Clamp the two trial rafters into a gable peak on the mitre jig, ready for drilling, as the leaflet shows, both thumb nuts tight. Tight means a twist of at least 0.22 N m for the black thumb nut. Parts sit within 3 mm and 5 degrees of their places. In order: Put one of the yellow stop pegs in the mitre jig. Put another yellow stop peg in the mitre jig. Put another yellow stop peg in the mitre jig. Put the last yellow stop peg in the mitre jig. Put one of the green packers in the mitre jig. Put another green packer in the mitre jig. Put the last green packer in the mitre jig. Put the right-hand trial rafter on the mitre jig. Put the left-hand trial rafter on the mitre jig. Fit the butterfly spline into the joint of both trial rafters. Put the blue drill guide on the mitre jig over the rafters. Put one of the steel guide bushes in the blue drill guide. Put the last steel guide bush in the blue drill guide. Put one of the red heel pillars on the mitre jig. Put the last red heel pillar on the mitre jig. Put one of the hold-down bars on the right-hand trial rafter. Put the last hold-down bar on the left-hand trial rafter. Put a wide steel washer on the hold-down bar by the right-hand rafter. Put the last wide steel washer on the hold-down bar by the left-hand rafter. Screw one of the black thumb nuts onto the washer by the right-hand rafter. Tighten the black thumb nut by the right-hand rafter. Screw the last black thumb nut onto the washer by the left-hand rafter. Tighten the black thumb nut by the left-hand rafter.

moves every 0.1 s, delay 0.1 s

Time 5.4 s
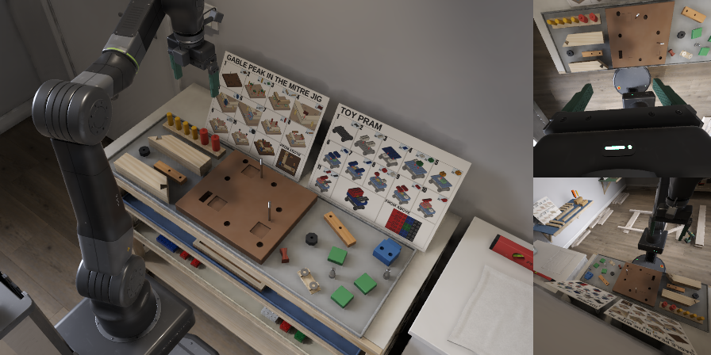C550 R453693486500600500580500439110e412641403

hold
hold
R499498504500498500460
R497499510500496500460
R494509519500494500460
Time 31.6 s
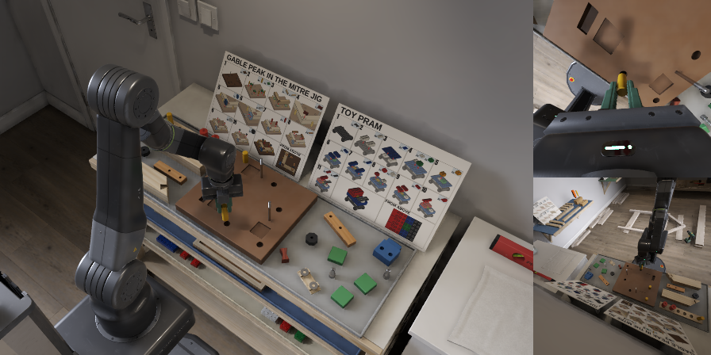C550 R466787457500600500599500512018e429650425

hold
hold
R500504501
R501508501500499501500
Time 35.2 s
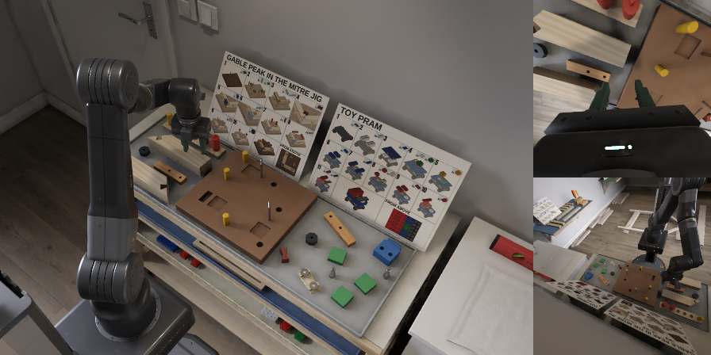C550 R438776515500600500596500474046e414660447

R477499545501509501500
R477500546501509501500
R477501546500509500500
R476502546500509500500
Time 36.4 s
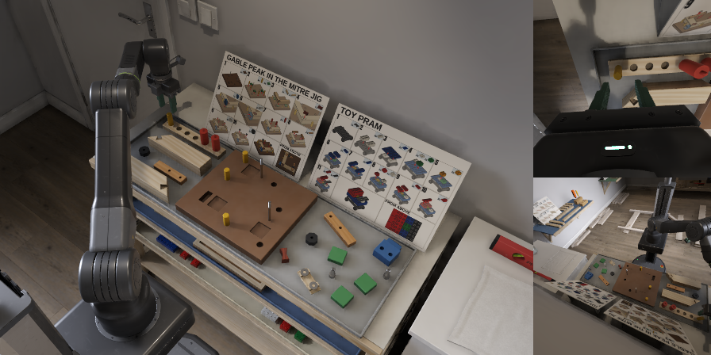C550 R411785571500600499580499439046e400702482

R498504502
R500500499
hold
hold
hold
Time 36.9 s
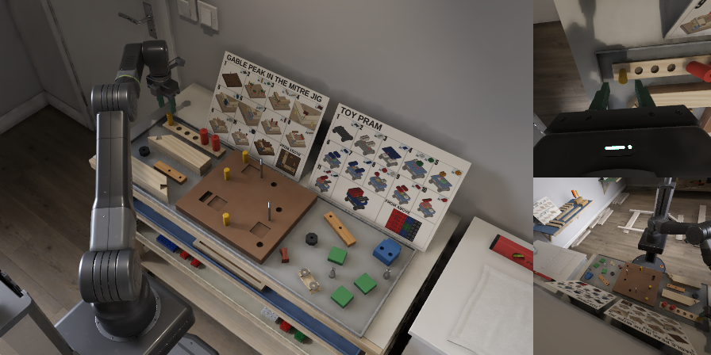C550 R410786572500600500579500439046e400704483

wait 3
R501505498
R502512498
R502518498
R501519498
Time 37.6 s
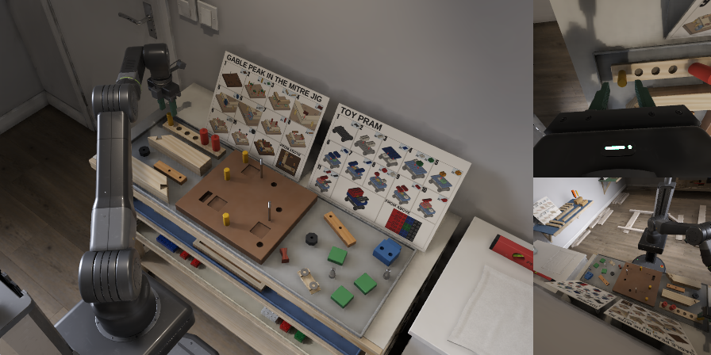C550 R411791572500600500579500439046e400705483

R500516498
R500511498
R500505499
hold
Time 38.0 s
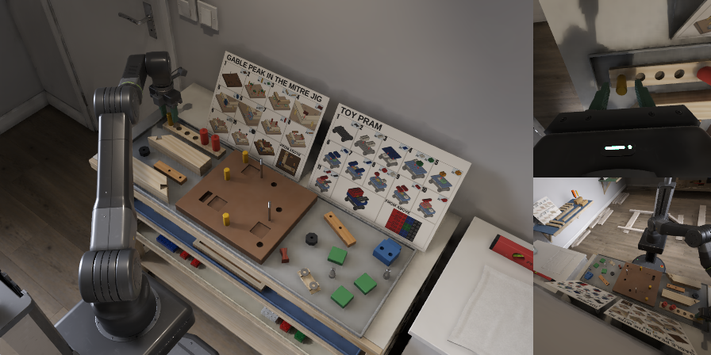C550 R411796572500600500579500439046e400708484

hold
R500499498500500500460
R500499499500500500460
R500499499500500500460
hold
R500499498500500500476
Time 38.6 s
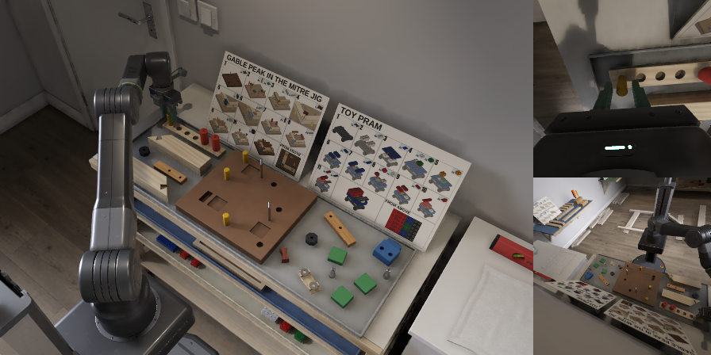C550 R411797572500600500579500439019e400708484

hold
hold
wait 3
R500489499
R502479497
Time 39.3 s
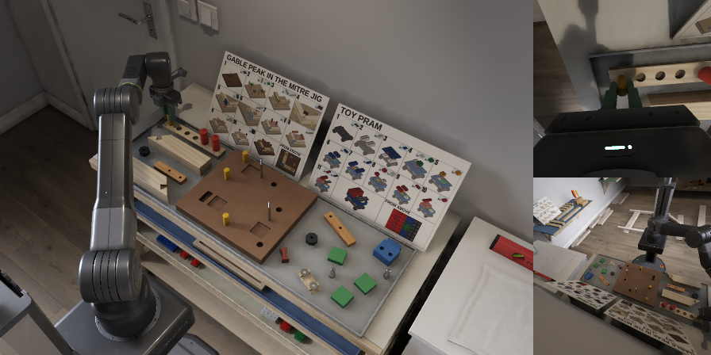C550 R411795572500600499579500439017e400707484

R508474487
R515475474
R522478463
R527483456
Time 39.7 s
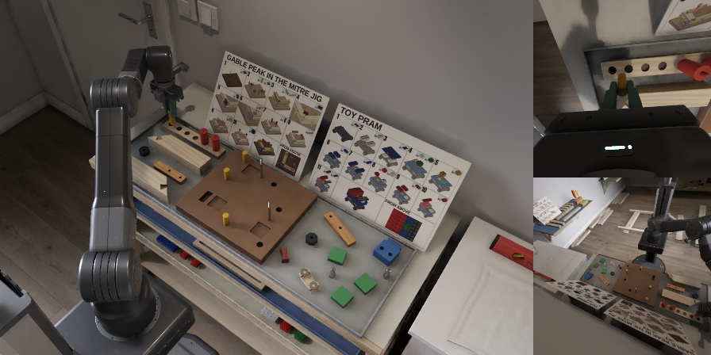C550 R416785562500600500579500439017e403692477

R529487453
R529489452
R529491451
R529492451
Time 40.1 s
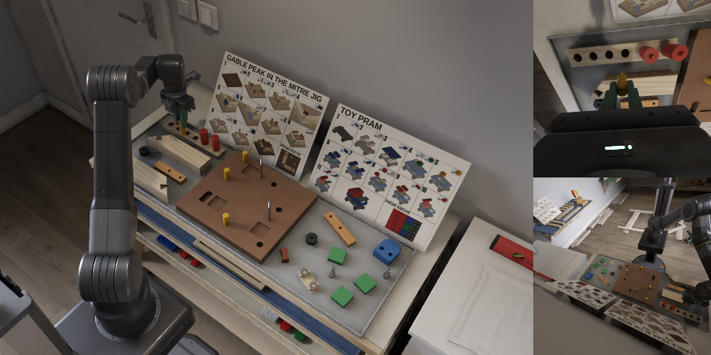C550 R429781542500600500579500439017e410675464

R529493452
R529494452
R530495451
R530496451
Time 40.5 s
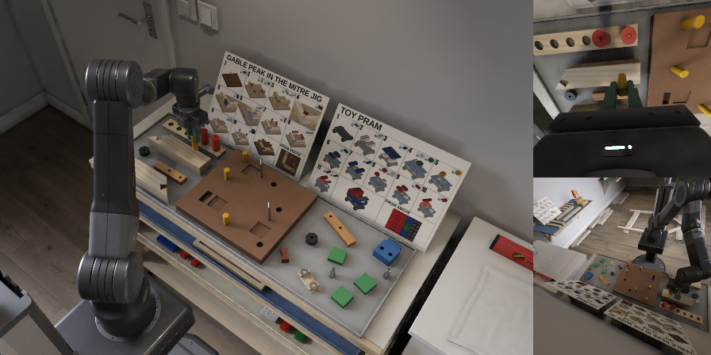C550 R443778518500600500579500439017e416663452

R530497452
R529497452
R529498451
R529499451
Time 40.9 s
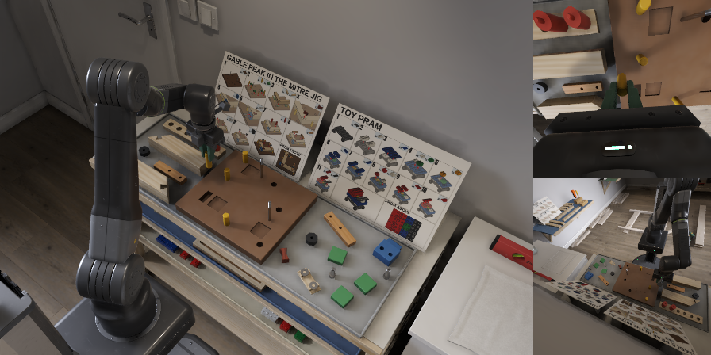C550 R454778500499600500579500439017e422656440

R530499452
R530500452
R529501451
R529501451
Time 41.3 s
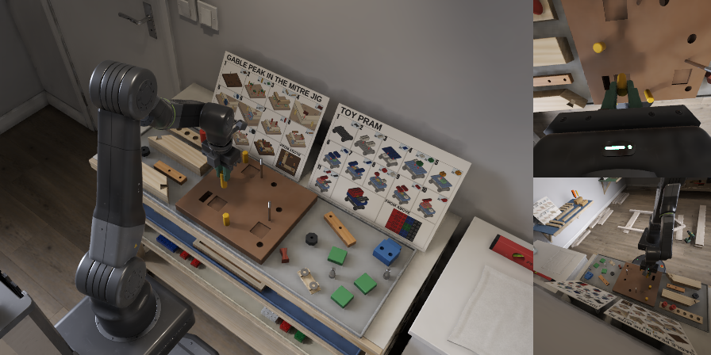C550 R467778479499600500579501439017e427652430

R529502452
R529503452500500499500
R529504452
R529506453
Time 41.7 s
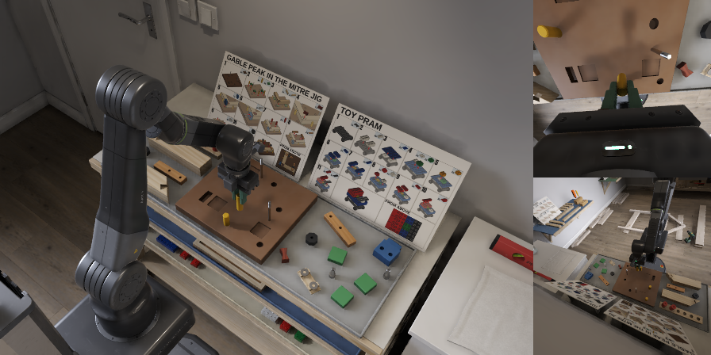C550 R480780458500600500579501439017e434649421

R528509454
R525512458
R518513469
R511513482
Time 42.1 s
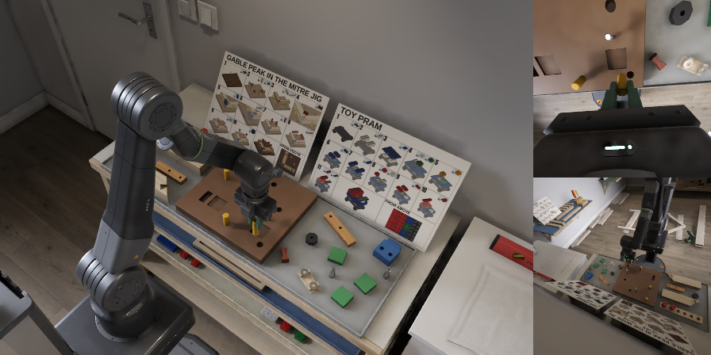C550 R491785440500600500579500439017e442650417

R505508492
hold
hold
hold
hold
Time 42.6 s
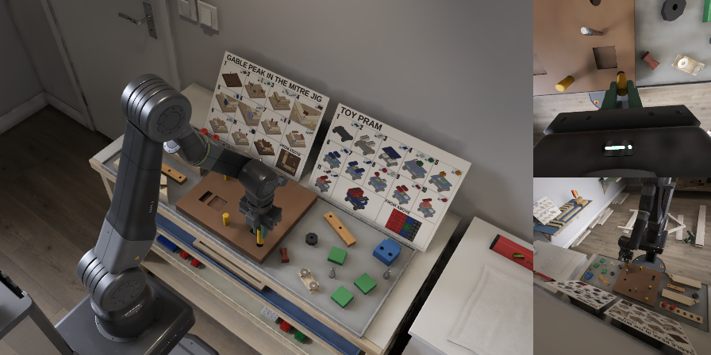C550 R492787439500600500579500439017e444651417

R499500500
R498500501
hold
hold
hold
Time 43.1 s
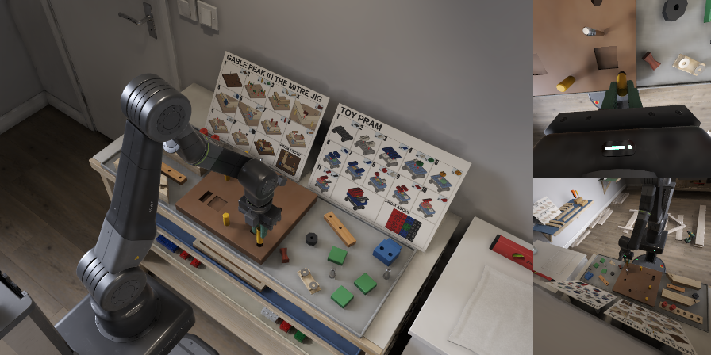C550 R491787439500600500579500439017e444651418

R499504499
R499509499
R499510499
R499508499
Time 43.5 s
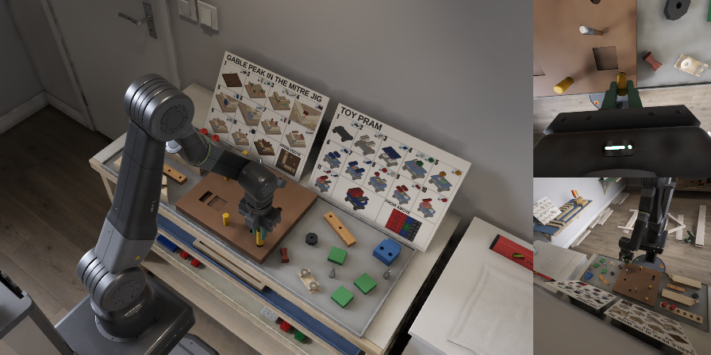C550 R491790439500600500579500439017e446653419

R499510499
R499513499
R499512500
R499508500
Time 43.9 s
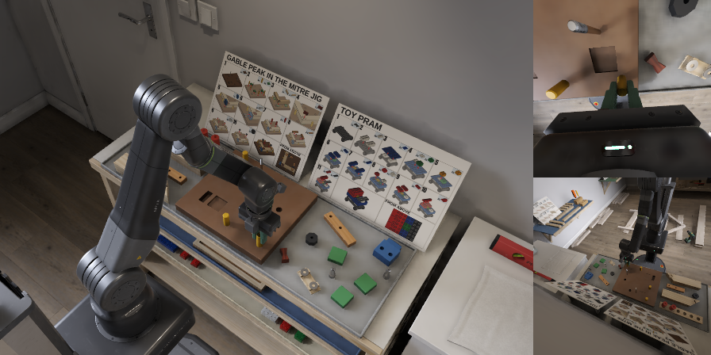C550 R491795439500600500579500439017e449655422

R499504499
hold
hold
R499501499499500500512
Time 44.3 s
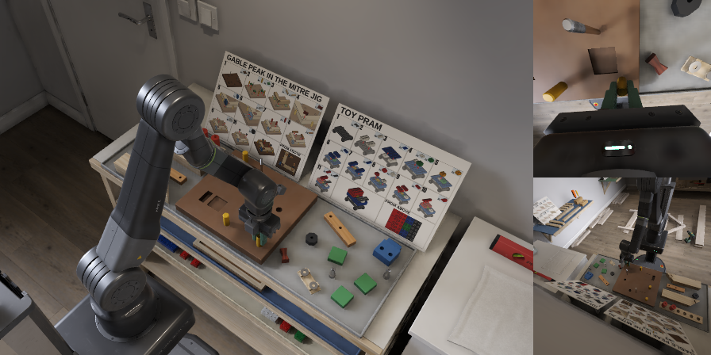C550 R491796439500600500579500439017e449656423

hold
R499501499500500500500
hold
R500494500
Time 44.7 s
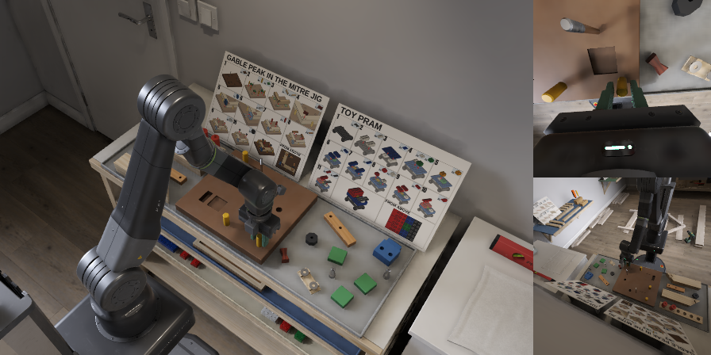C550 R491796439500600500579500439029e450656423

R499485500
R500477498
R503473497
R512477491500501500540
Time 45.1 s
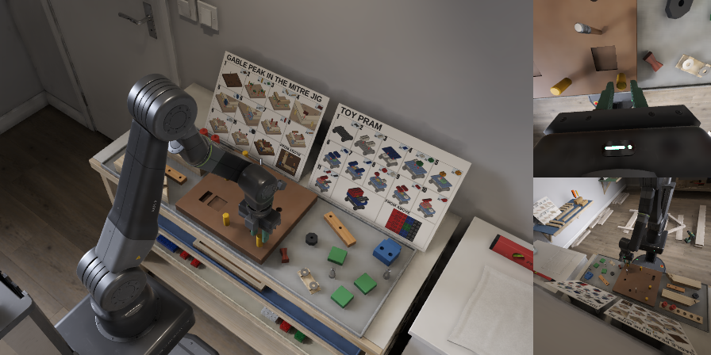C550 R492788438500600500579500439029e445652418

R525484482500502500540
R536492474500503500540
R541498471500503500540
R543502470500503500540
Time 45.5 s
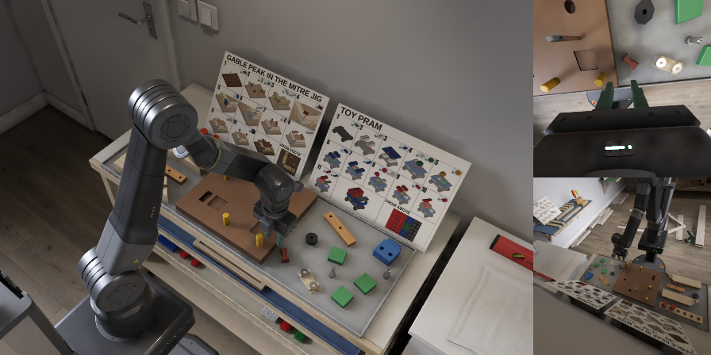C550 R506783428500600500577500436053e450652412

R543505469499503500519
R542507469499503500500
R542509470500503499500
R542511470500503499500
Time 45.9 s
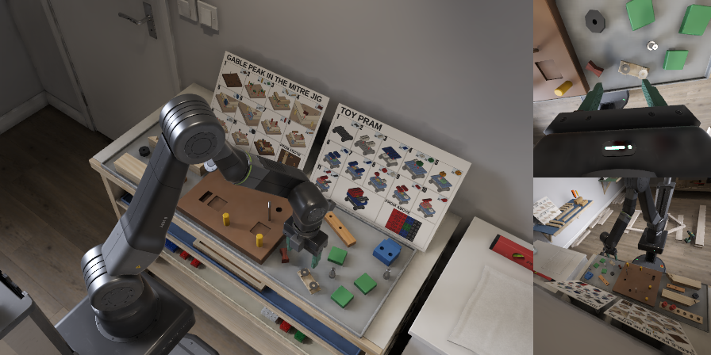C550 R525787415499600500574501432072e464659407

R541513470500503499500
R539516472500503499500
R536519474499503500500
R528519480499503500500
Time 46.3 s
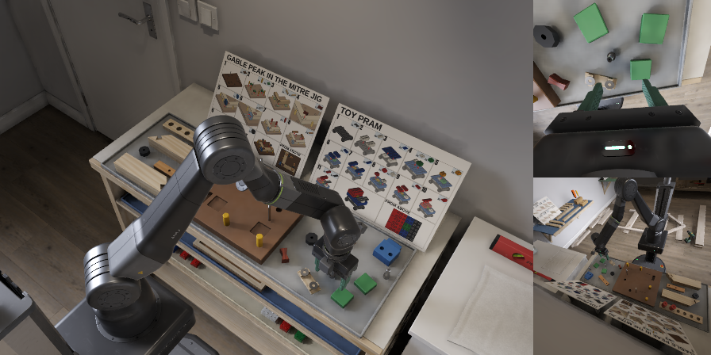C550 R544795401499600500570501429072e478668403

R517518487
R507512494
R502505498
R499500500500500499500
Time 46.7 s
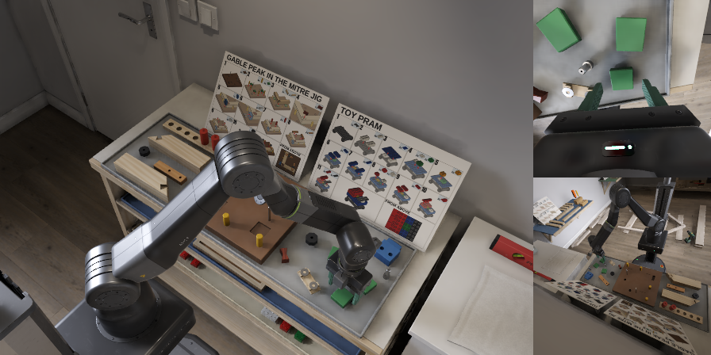C550 R547800399499600500570500428072e484674401

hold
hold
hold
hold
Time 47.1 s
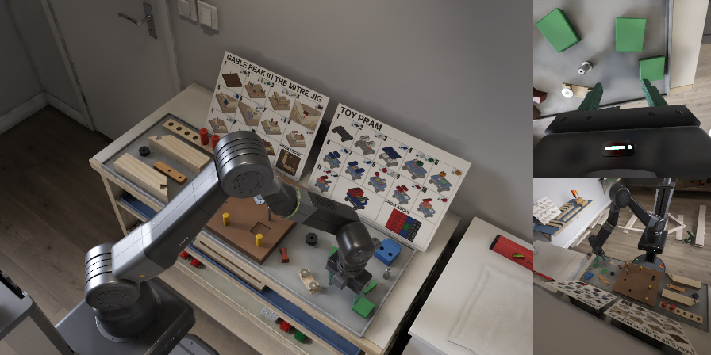C550 R547800399500600500570500428072e484673401

R500496499500505500486
R502493498500511500500
R505493496500518500500
R507495495500524500500
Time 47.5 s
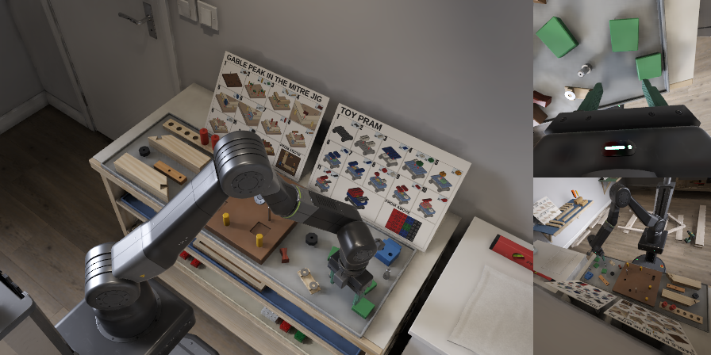C550 R549798398500600500557500418066e483673401

R508496495500528500500
R508496495500530499500
R508497494500530499500
R508498494500530500500
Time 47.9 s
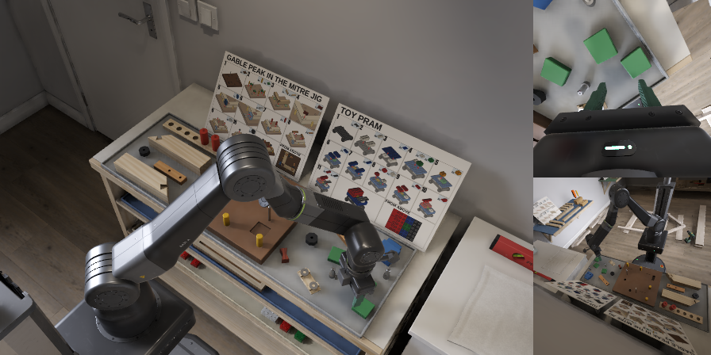C550 R553796396500600500517500401058e485674399

R508499494500530500500
R508499495500530499500
R507500495500530500500
R508501494500530500500
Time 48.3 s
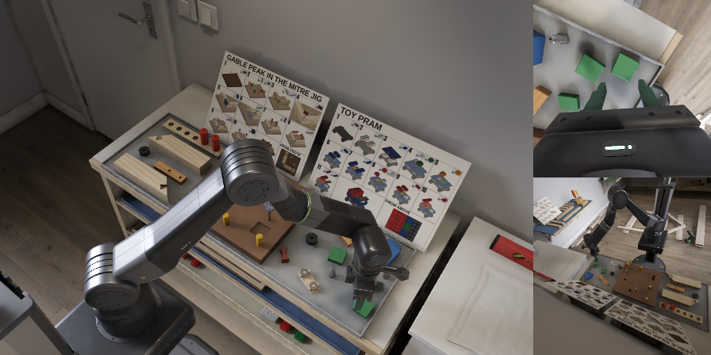C550 R556797394500600500472500404058e487676398

R508502494500529500500
R507503495500526499500
R505505497500520499500
R503505498500513500500
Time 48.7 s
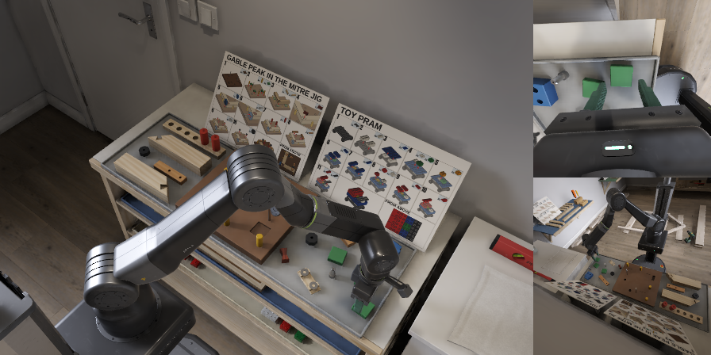C550 R560798391500600500438500422058e490679397

R501502499500507500500
hold
hold
hold
hold
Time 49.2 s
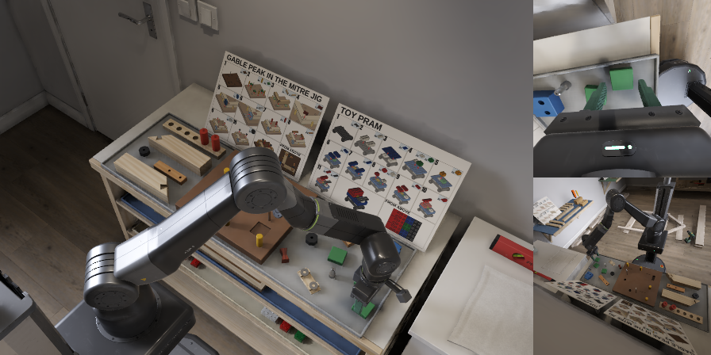C550 R560799391500600500433500426058e490680397

R499507499
R499515499
R499517500500499500500
R498512500
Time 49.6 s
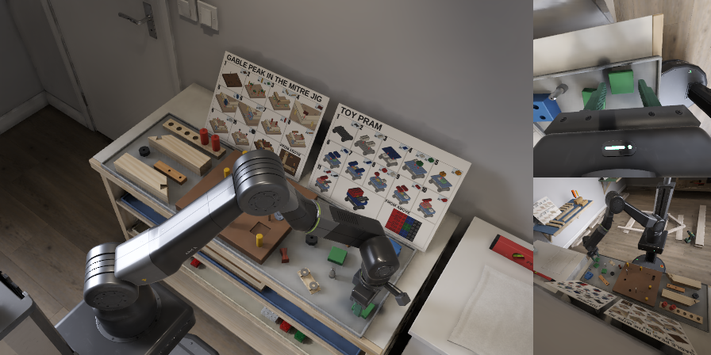C550 R561805391500600500433500425058e493683397

R498506500
hold
hold
R499499500500500499460
R499499500500500499460
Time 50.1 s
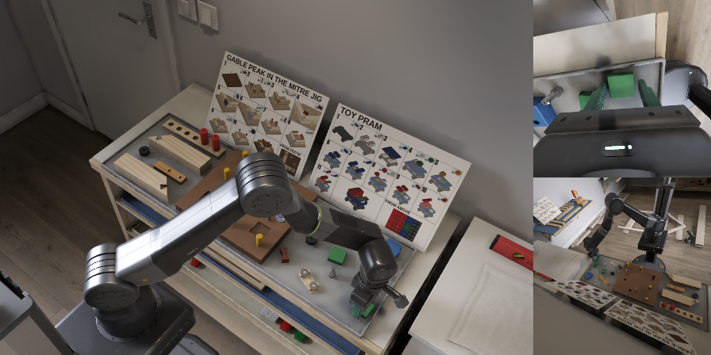C550 R560806391500600500434500425058e493684397

R499499500501500500460
hold
R499499499500500500500
R499499500500500500460
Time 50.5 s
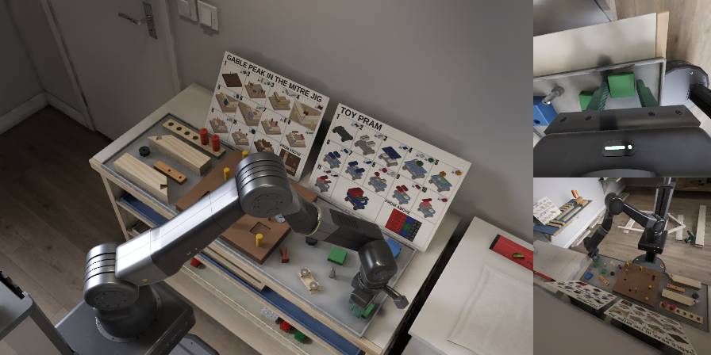C550 R560806391500600501434500425045e493684397

R499499500500500500490
R499499500500500500490
R498499500500500500490
hold
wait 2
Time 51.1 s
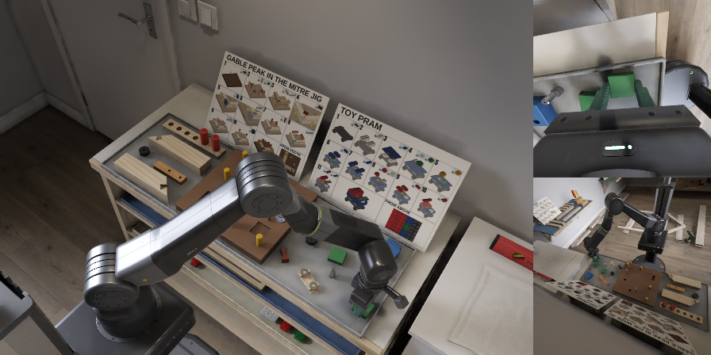C550 R560806391500600500434500425045e493684397

hold
R498489501
R494478504
R483471513
R472470522
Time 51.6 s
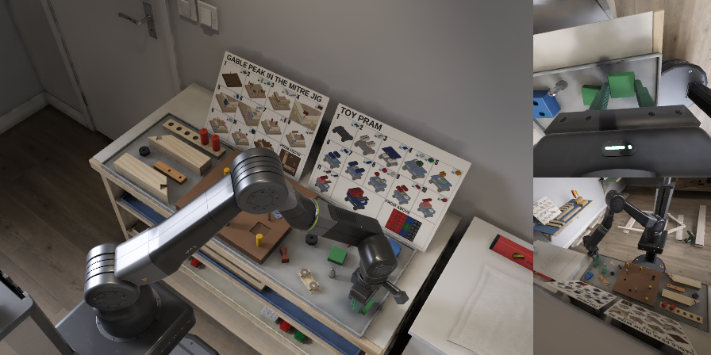C550 R557799394500600500434500425045e488678398

R464473529500499500500
R459479532
R457483534500499500500
R457486534
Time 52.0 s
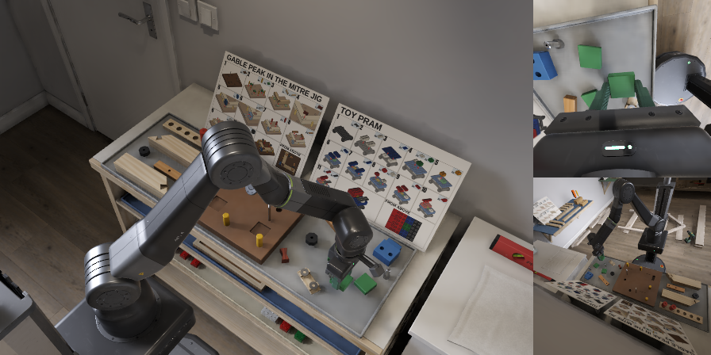C550 R541790408501600500435500424045e474666404

R456488534
R456490535500499501500
R456491535
R457492535500499500500
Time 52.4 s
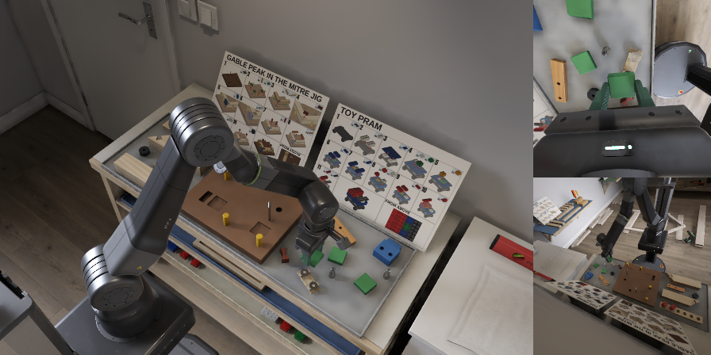C550 R522785423500600500435500424045e461658411

R456493535501499500500
R456494535
R456495535500499500500
R456496535
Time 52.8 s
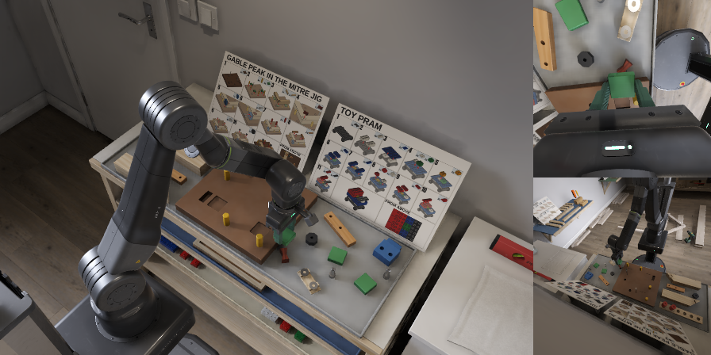C550 R504783438501600500436500423045e448653416

R456497535501499501500
R456498535501499501500
R456499535
R456501535500499500500
